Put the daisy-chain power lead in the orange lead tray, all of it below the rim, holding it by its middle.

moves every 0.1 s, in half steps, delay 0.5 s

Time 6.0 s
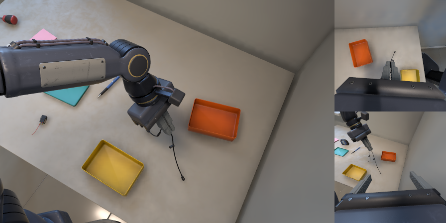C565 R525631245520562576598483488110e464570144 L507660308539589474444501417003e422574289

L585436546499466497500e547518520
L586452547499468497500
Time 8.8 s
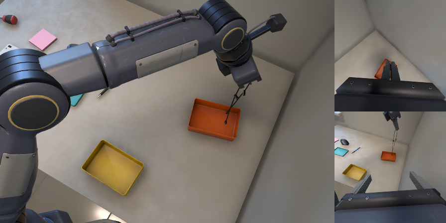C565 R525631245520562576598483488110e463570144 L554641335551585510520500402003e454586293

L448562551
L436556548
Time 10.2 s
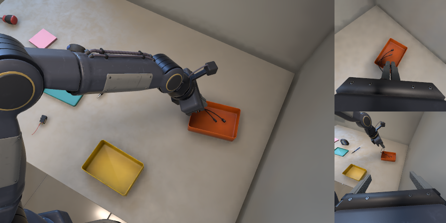C565 R525631245520562576598483488110e464570144 L533682331551585511520500402003e446585298

L558550528e558560518
L548544550e543564532
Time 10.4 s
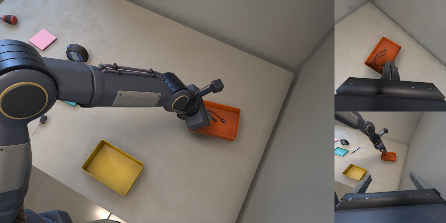C565 R525631245520562576598483488110e464570144 L538688323551585511520500402003e453586295

L538540558e533564537
L526536557e522558535
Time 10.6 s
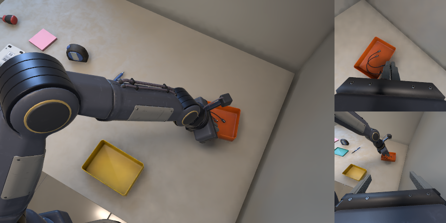C565 R525631245520562576598483488110e463570144 L544694319551586511520500402003e461590292

L518534548
L511532537
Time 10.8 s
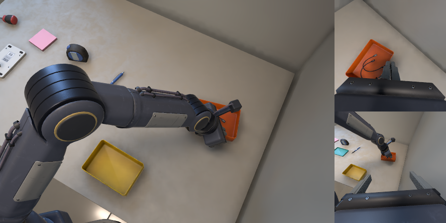C565 R525631245520562576598483488110e463570144 L551699322550586511520500402003e467595293

L505530528
L502520518
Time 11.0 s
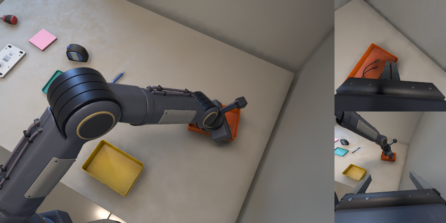C565 R525631245520562576598483488110e463570144 L555703328550586511520500402003e471602297

L500510510
hold
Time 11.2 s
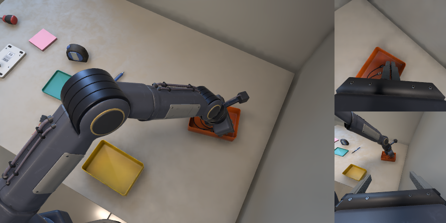C565 R525631245520562576598483488110e463570144 L558708334550586511520500402003e473607300

L498500499
hold
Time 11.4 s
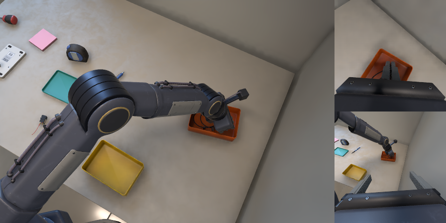C565 R525631245520562576598483488110e463570144 L558711336550586511520500402003e474611302

hold
hold
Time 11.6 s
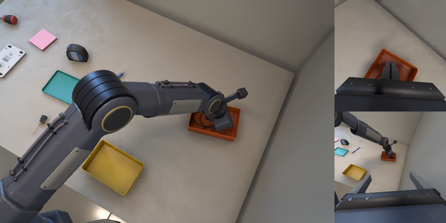C565 R525631245520562576598483488110e463570144 L559712338551586511520500402003e474613303

L498498499500500500508
hold
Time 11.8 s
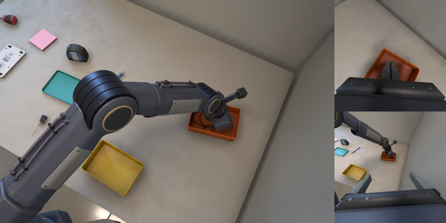C565 R525631245520562576598483488110e463570144 L558713338551586511520500402003e474613303

hold
hold
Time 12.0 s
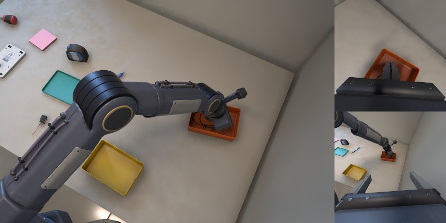C565 R525631245520562576598483488110e463570144 L558713338551586511520500402003e474613303

L497494498
L492486497
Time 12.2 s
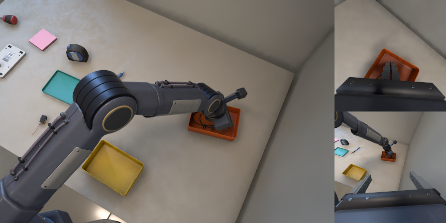C565 R525631245520562576598483488110e463570144 L558713338551586511520500402003e474613303

L482470495
L468452490
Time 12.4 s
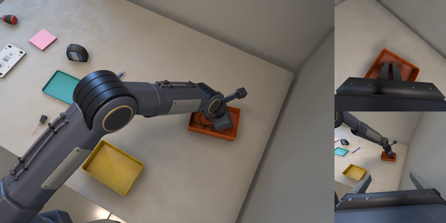C565 R525631245520562576598483488110e463570144 L558713338551586511520500402011e474613303

L456434489
L446428487
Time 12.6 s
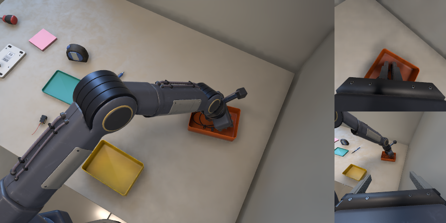C565 R525631245520562576598483488110e463570144 L558713338551586511520500402011e474613303

L435424485500500500540
L428430482500500500540
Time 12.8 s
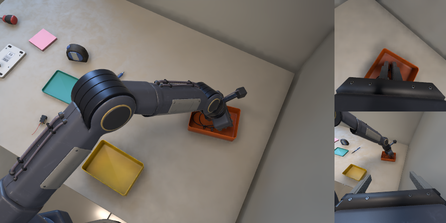C565 R525631245520562576598483488110e463570144 L557710337551586511520500402011e473611303

L426438481499500502540
L423444481499500502540
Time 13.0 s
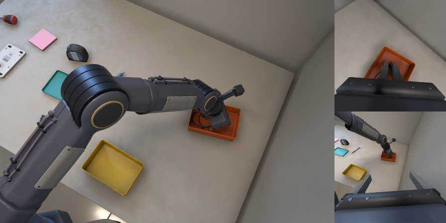C565 R525631245520562576598483488110e463570144 L553704336551585511520500402011e469604302

L431456484500502500540
L447470488500502500540
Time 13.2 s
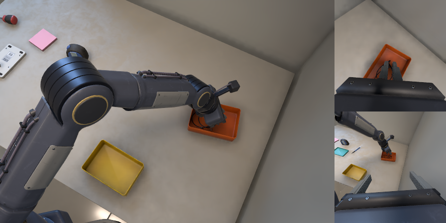C565 R525631245520562576598483488110e463570144 L546696335551585511521501402011e462596300

L465482491499500502533
hold
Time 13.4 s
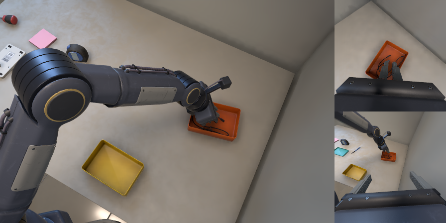C565 R525631245520562576598483488110e463570144 L538690333551585511521500402011e455590298

L495496497
hold
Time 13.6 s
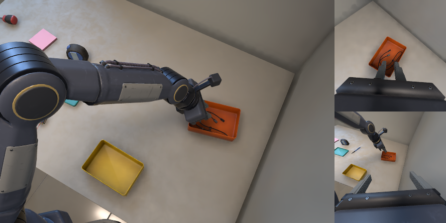C565 R525631245520562576598483488110e463570144 L531685332551585511520501402037e448585296

hold
hold
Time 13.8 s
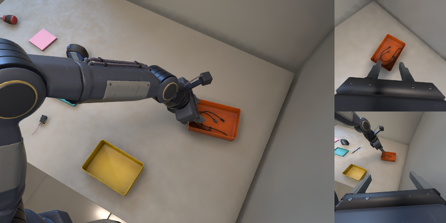C565 R524631245520562576598483488110e463570144 L527683331551585511520500402059e445583295

hold
hold
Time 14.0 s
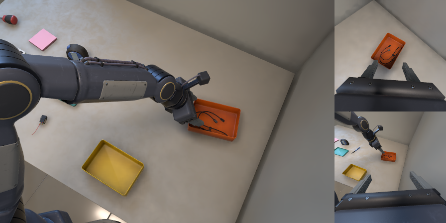C565 R525631245520562576598483488110e464570144 L527683331550586511520500402070e444582295

hold
hold
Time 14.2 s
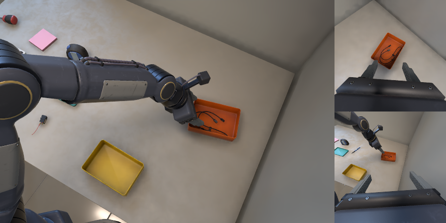C565 R525631245520562576598483488110e463570144 L527683331550586511520500402070e444582295

hold
hold
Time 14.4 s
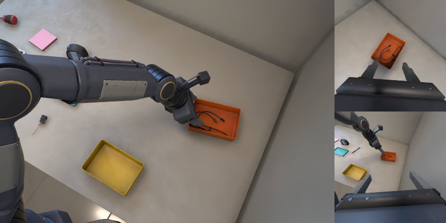C565 R525631245520562576598483488110e463570144 L527683331550586511520500402070e444582295

hold
hold
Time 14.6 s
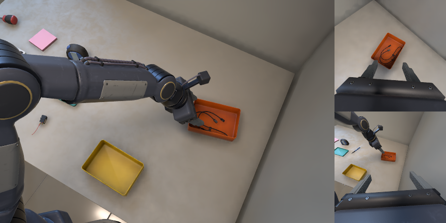C565 R525631245520562576598483488110e463570144 L527683331550586511520500402070e444582295

hold
hold
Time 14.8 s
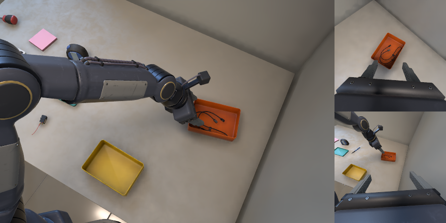C565 R525631245520562576598483488110e463570144 L527683331550586511520500402070e444582295

hold
hold
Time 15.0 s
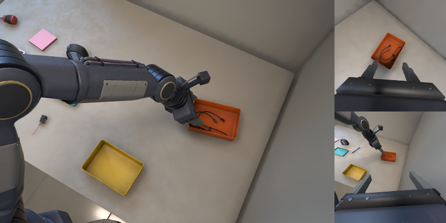C565 R525631245520562576598483488110e463570144 L527683331550586511520500402070e444582295

hold
hold
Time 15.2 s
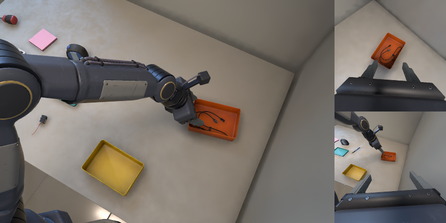C565 R525631245520562576598483488110e463570144 L527683331550586511520500402070e444582295

hold
hold
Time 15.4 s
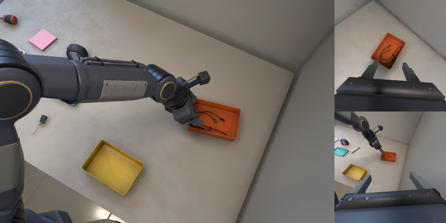C565 R525631245520562576598483488110e463570144 L527683331550586511520500402070e444582295

hold
hold
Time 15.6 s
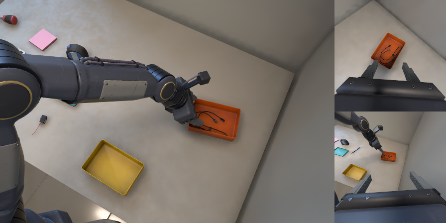C565 R525631245520562576598483488110e463570144 L527683331550586511520500402070e444582295

hold
hold
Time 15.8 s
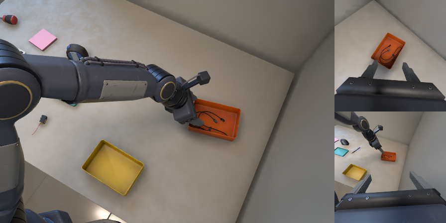C565 R525631245520562576598483488110e463570144 L527683331550586511520500402070e444582295

done
